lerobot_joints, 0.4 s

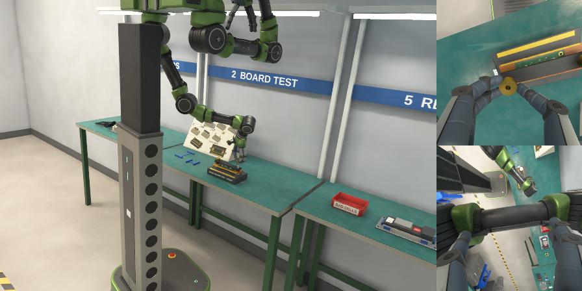R joints -2 78 130 -1 113 1, 266 -215 1619, 0 0 -100, 100 0 0, 126, tips 0 -75 146, 12 74 147, -12 74 147. L joints -47 21 62 -30 -106 -55, 436 -90 923, -1 -3 -100, 16 99 -3, 21, tips 0 19 144, 12 -19 146, -12 -18 146. Torso joints 823. Base. Camera -719 -1320 1572, 60 73 -32, 79 -61 6
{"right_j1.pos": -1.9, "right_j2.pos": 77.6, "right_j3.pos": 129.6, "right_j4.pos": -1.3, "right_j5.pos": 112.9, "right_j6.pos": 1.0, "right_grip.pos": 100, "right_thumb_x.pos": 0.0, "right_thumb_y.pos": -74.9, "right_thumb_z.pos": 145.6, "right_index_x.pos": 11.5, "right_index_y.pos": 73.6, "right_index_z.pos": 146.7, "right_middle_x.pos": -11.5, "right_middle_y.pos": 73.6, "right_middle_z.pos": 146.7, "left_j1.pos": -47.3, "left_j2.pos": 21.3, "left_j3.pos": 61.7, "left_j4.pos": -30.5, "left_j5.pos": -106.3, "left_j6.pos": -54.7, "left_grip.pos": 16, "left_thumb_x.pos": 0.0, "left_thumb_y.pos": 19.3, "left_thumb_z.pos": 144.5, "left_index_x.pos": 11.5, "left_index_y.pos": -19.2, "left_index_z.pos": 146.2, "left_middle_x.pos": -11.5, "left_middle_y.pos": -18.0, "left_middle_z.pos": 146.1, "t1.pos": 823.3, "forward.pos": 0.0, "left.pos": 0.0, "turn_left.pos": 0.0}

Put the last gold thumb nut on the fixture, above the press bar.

{"right_j1.pos": -1.9, "right_j2.pos": 77.6, "right_j3.pos": 129.6, "right_j4.pos": -1.3, "right_j5.pos": 112.9, "right_j6.pos": 0.9, "right_grip.pos": 100, "right_thumb_x.pos": 0.0, "right_thumb_y.pos": -74.8, "right_thumb_z.pos": 145.6, "right_index_x.pos": 11.5, "right_index_y.pos": 73.6, "right_index_z.pos": 146.8, "right_middle_x.pos": -11.5, "right_middle_y.pos": 73.6, "right_middle_z.pos": 146.8, "left_j1.pos": -47.5, "left_j2.pos": 22.0, "left_j3.pos": 59.5, "left_j4.pos": -30.1, "left_j5.pos": -104.7, "left_j6.pos": -53.8, "left_grip.pos": 5, "left_thumb_x.pos": 0.0, "left_thumb_y.pos": 14.3, "left_thumb_z.pos": 143.5, "left_index_x.pos": 11.5, "left_index_y.pos": -13.2, "left_index_z.pos": 144.2, "left_middle_x.pos": -11.5, "left_middle_y.pos": -13.9, "left_middle_z.pos": 144.1, "t1.pos": 823.3, "forward.pos": 0.0, "left.pos": 0.0, "turn_left.pos": 0.0}
